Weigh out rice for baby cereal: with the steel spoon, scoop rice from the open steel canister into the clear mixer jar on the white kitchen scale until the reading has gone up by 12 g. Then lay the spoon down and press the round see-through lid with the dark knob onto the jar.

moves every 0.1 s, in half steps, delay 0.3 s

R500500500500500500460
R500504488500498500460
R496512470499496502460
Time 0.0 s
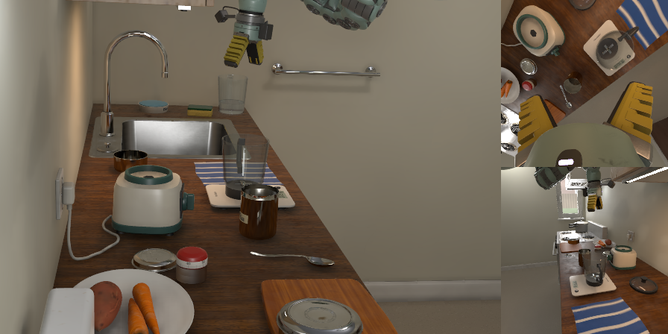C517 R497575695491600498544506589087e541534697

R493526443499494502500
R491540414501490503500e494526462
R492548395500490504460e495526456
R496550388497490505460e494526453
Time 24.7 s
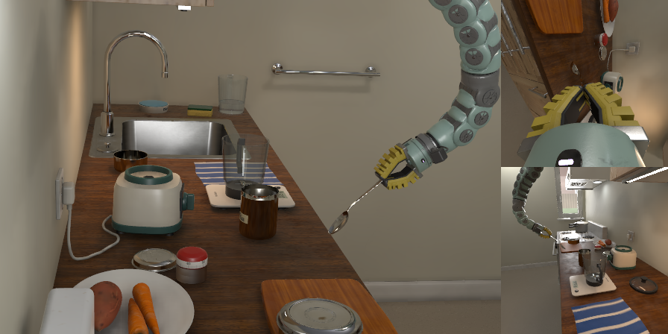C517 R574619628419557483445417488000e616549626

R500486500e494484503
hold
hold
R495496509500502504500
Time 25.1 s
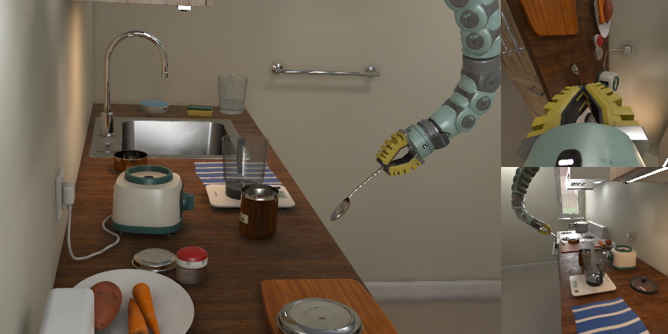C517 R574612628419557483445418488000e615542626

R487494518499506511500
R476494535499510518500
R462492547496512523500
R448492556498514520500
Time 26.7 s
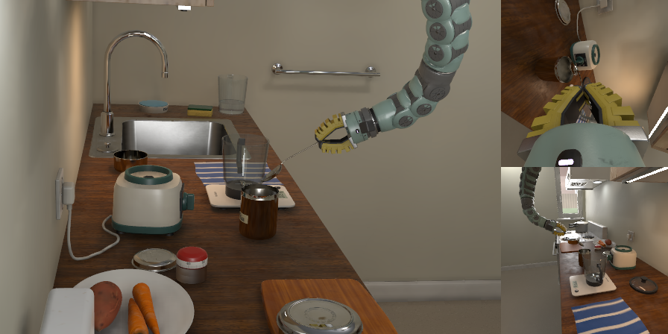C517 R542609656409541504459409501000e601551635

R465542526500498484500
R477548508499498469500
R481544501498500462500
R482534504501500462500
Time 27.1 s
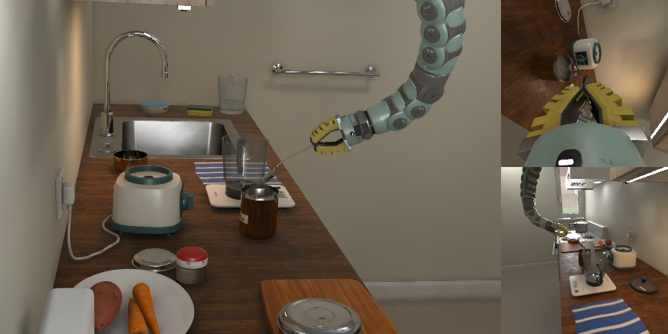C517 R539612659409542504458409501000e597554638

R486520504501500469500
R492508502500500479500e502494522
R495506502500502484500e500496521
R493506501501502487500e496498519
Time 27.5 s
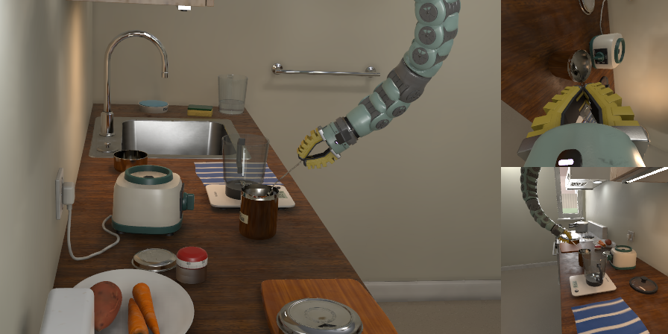C517 R533622660423563502437423501000e594555642

R488504500501500487500
R487506499499500486500
R485510498498500483500
R488512498498502478500
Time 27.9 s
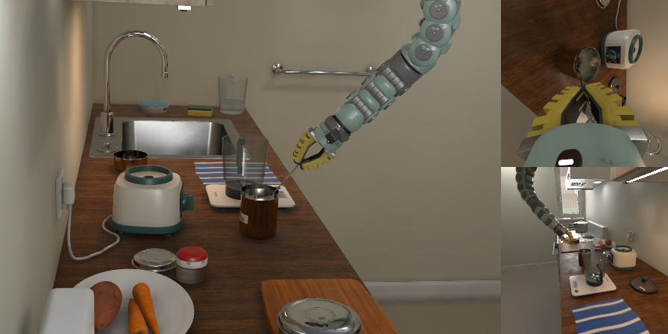C517 R531623660432573502427432501000e593555647

R488512500499500481500
R487514502499500493500
R490514501501498503500
R496512500501498510500
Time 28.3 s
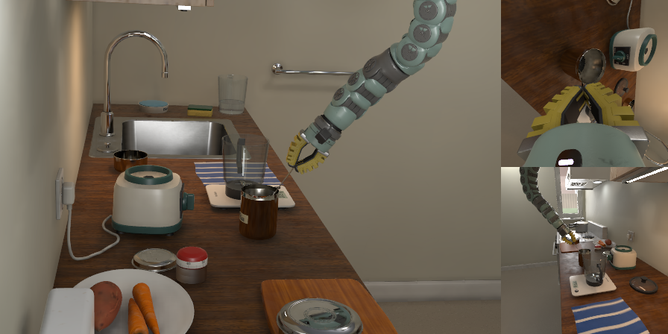C517 R529625660442581503419442502000e586555641

R498510499501500514500e518508529
R499510502501500514500e511508525
R499510502500500512500e503508515
R496510503500500512500e494508503
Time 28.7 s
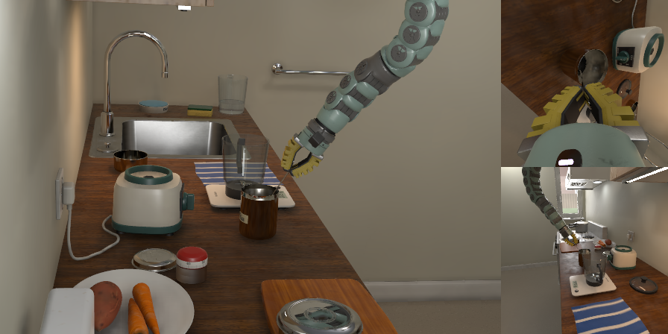C517 R526628660442581502419442501000e583557644

R493510501500500512500e485510494
R489506499499500513500e479508488
R488500498500500512500e484504491
R491496500
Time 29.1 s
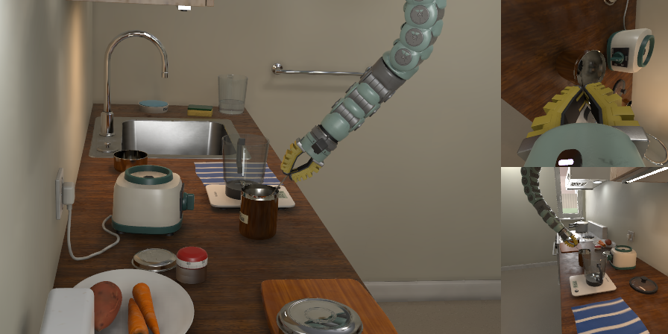C517 R525630660434575502425434501000e584558647

R493490501500500504500
R496486500500500509500
R504484497499500518500
R515486497500500525500
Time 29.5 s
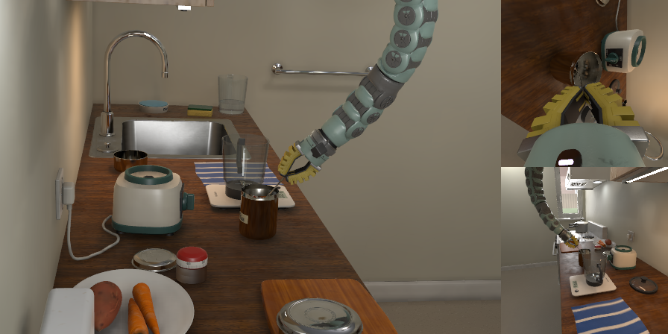C517 R524631661429570503430429501000e581560645

R523488497500498528500
R525490496499498527500
R526490499501500526500
R524490498501500523500
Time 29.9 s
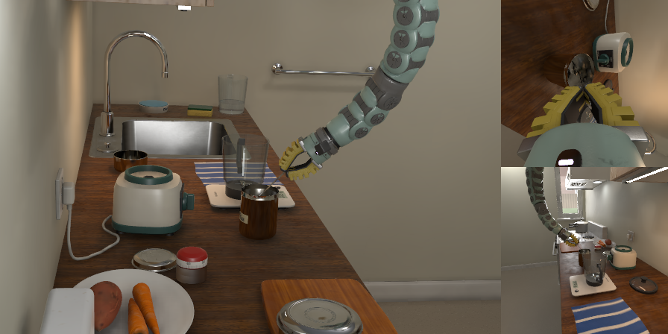C517 R525628660421562503438421501000e582560644

R521490500499500518500
R516490500499498513500
R513486501500498512500e492500543
R518478501500500512500e505496524
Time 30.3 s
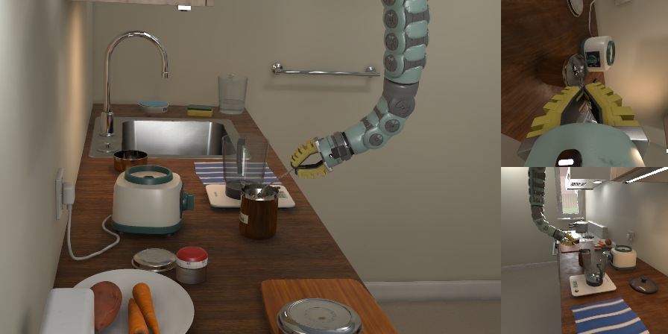C517 R531626660411546504454411501000e583561648

R526472499499500513500e526494494
R525464500500500516500e542492466
R523458497500500516500e544490458
R522454498502500517500
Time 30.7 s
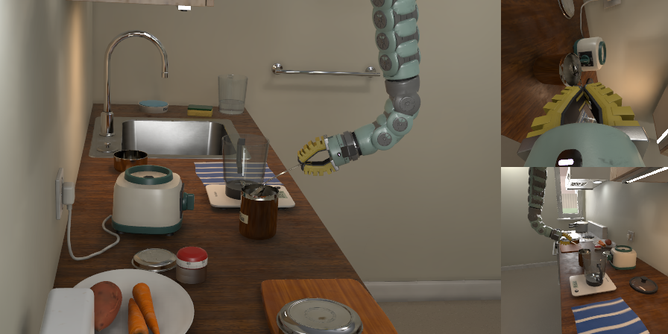C517 R535622660408538504462407501000e582562656

R521452500501500519500
R517458519500502516500
R512464544500502512500
R506472567502502505500
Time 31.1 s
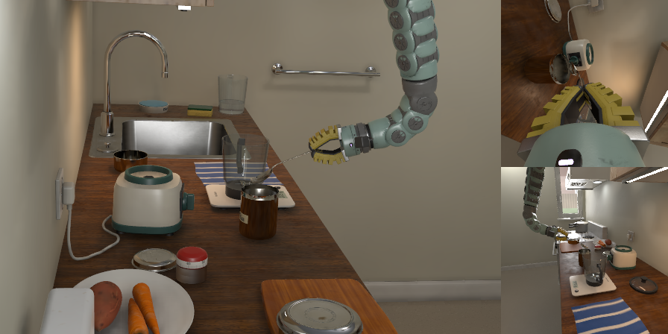C517 R540614660404527503473404500000e591559649

R502478579499504502500
R500480585500506500500
R500480585
R501482583501504498500
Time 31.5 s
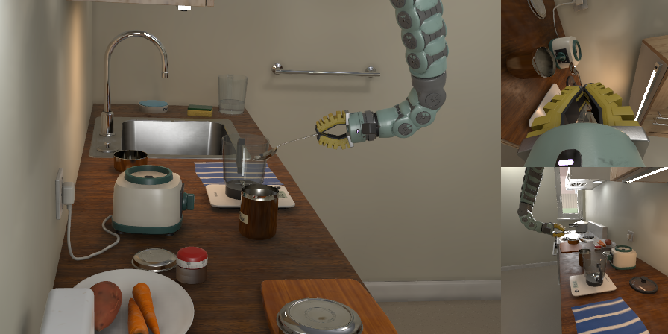C517 R543606668402520504480402500000e595557651

R496486585499504497500
R491490585499506493500
R489492585500506491500
R488492583500506491500
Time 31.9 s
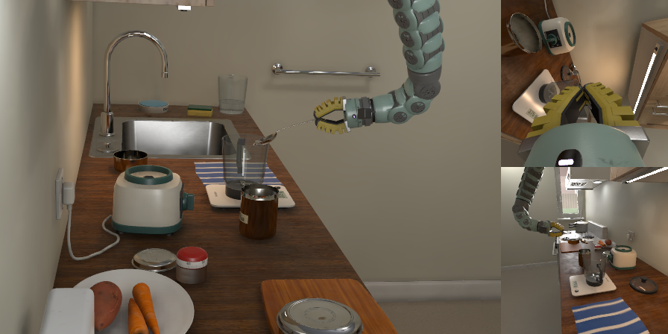C517 R543602686402520507480402501000e595556661

R485492583499504490500
R482500561498504483500
R475504536498502476500
R474508513498502471500
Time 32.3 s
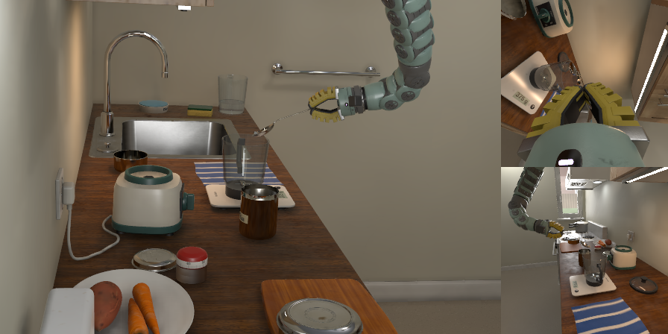C517 R541599704404525510475403502000e592554673

R460510510497500464500
R446518506495500456500
R438518509495500451500
R442516506495500451500e457474540
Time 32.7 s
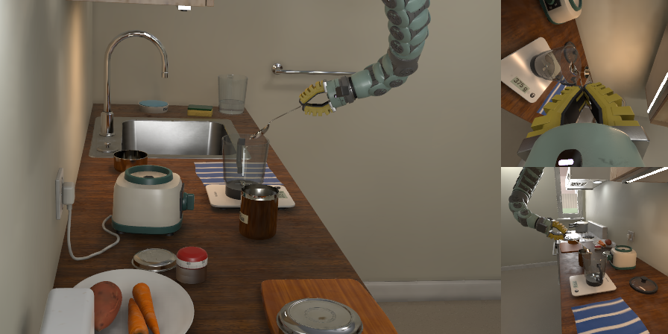C517 R536600714409541511459409504000e590551677

R442512509496500454500e442476543
R442514509496502454500e423476547
R451516509497502460500
R466512508498502471500
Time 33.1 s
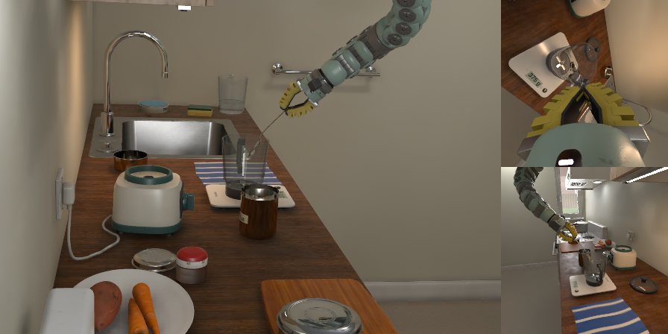C517 R523604715429570508431428507000e584547683

R485510503498502483500
hold
hold
hold
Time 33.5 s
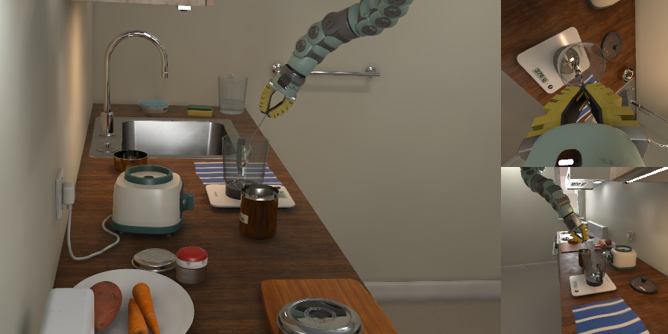C517 R513607716451587507414450509000e568543690

hold
hold
hold
R508496498501500507500
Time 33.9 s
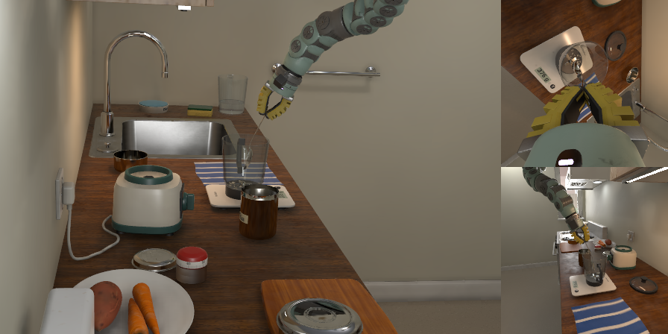C517 R512608716454588507412453509000e567542690

R518492496501500514500
R538490494502500529500
R552488490503500540500
R560484488506502547500
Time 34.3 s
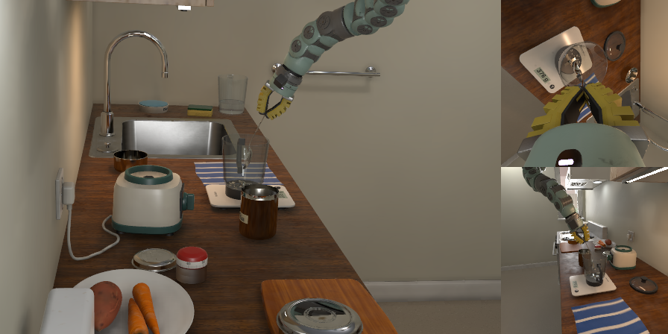C517 R513607716452587507413451509000e568543690

R552474488507502550500
R550464489506500551500
R547452490507500552500
R539458467506498542500
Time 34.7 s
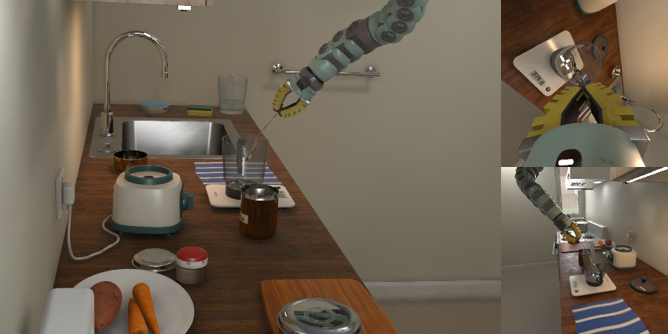C517 R522604715431572509429430508000e583547682

R532476435502496524500
R523492405500494512500e538496428
R520502387499492502500
R513514386498492499500
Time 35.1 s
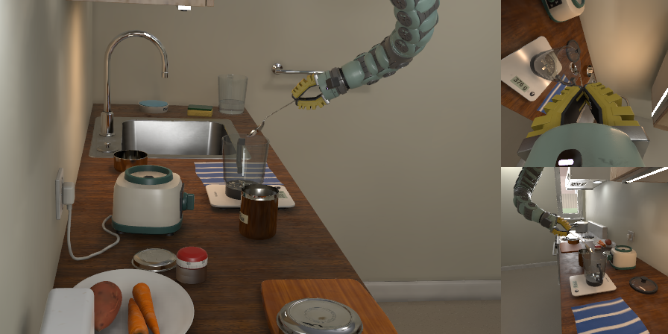C517 R533596711411544512456410504000e592551671

R508532392499494497500
R501546400499494497500
R500556402500494496500
R497560407500496496500
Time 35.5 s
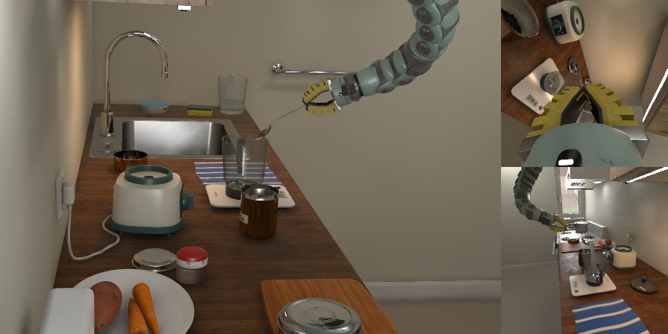C517 R537596689409540508460409503000e599550654

R497560411498496492500
R489560441497496480500
R484560475498496467500
R480552495500498459500
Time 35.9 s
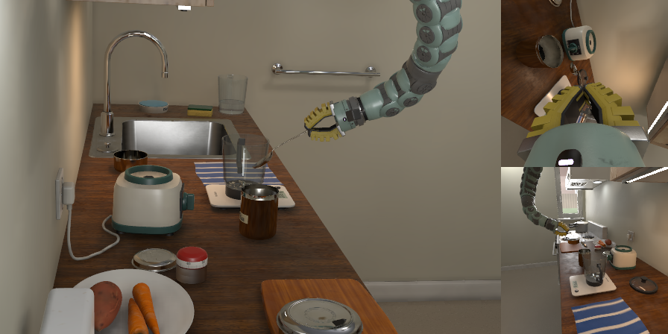C517 R537608668410542506458409501000e596553641

R481540501499500456500e486500513
R485524503500500463500e489498515
R485512506501500473500
R487508499500500479500
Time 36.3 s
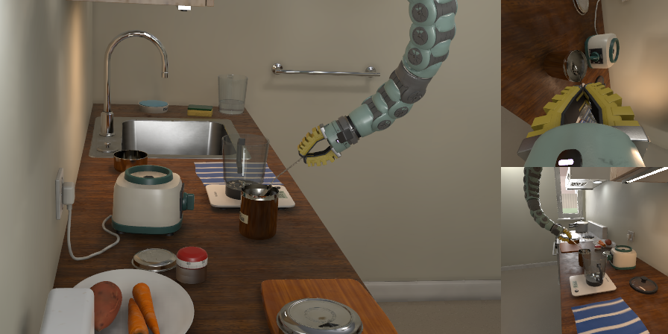C517 R534620660420560503440420501000e592555639

R485508498498502478500
R485514498499502474500
R483518502501500470500
R483518502500498479500
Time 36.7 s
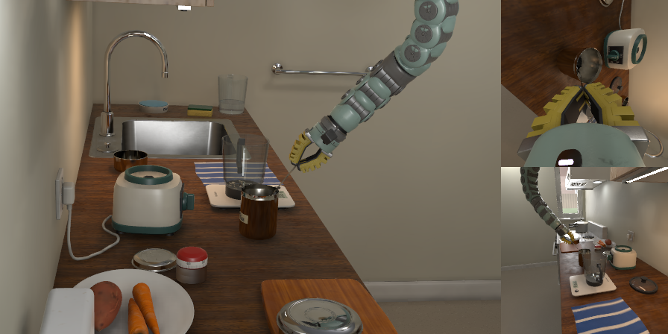C517 R530624660435576503424435501000e588555641

R489514503500500496500
R496514500499498511500
R497512498499498518500
R500512500501500519500
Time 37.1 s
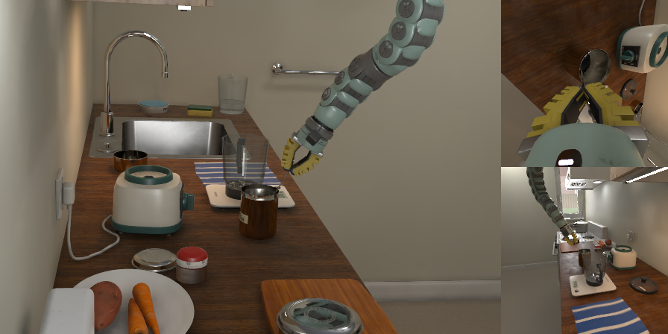C517 R526628660450586504414450502000e576555636

R496510503502502517500e512510523
R497512501501502514500e495510509
R489508499499500513500
R489506499500500512500
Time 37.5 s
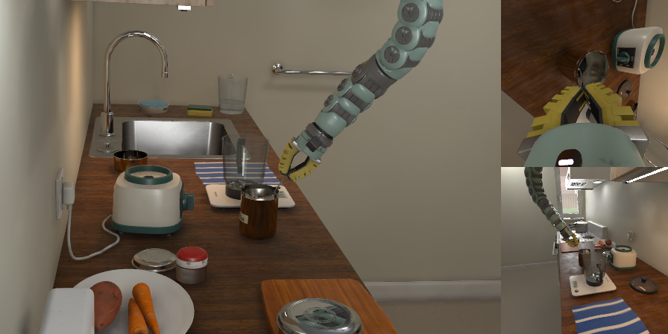C517 R525630660441580503420440502000e580558642

R487498502501500510500
R493494501
R495488502501500507500
R498484499499500513500
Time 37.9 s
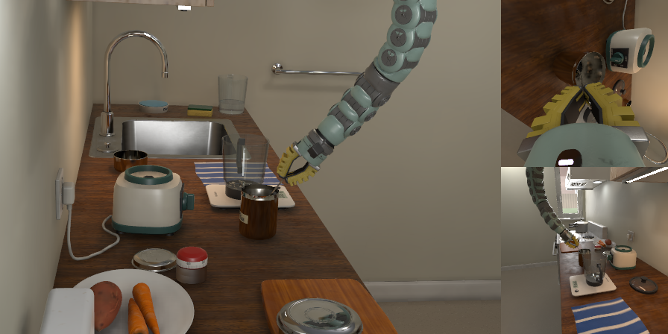C517 R523632660433574504426433502000e578559643

R509484496499500522500
R521484496500498528500
R529486498501498531500
R531488497499498531500
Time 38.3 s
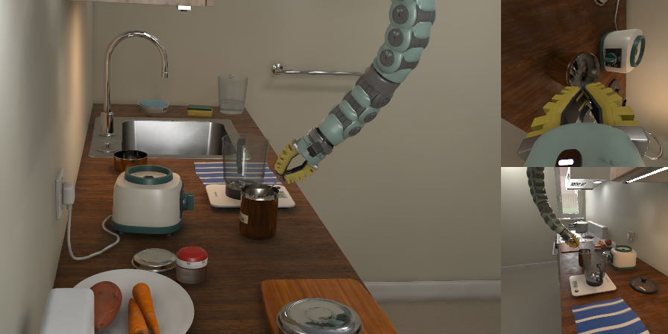C517 R522630661428570504430428502000e578559642

R530484501499500530500
R531480499501500526500
R531474501502500522500
R532470500499500518500
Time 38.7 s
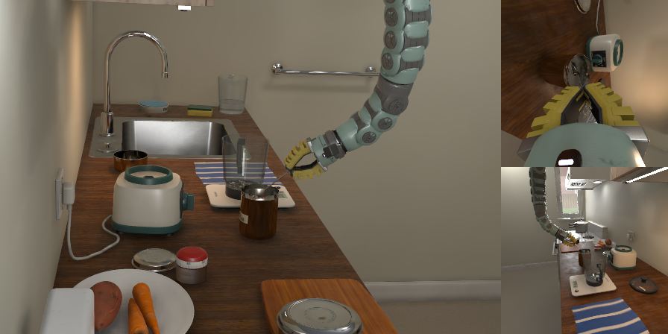C517 R528627660415553504447415501000e581561644

R529462502499500518500
R525456500501500519500
R522450498501500519500
R522452498499500518500
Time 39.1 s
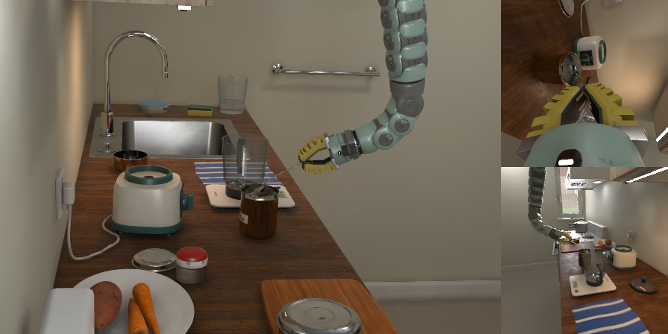C517 R535622660408539505461408501000e585561649

R516456516498500515500e531490499
R509468549500500509500
R503474568500502504500
R501478581
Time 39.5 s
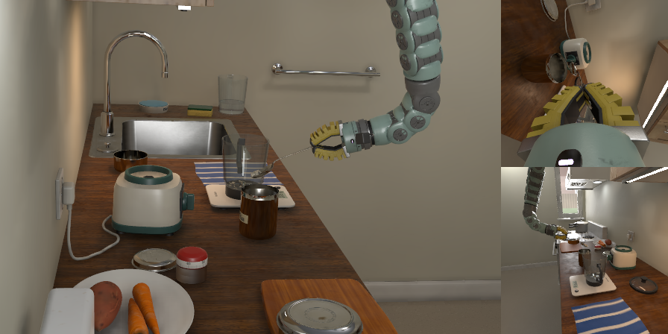C517 R541611660404526505474404500000e591558645

R501480583500504500500
R498480586500504500500
R496482585499504497500
R494488584498504495500
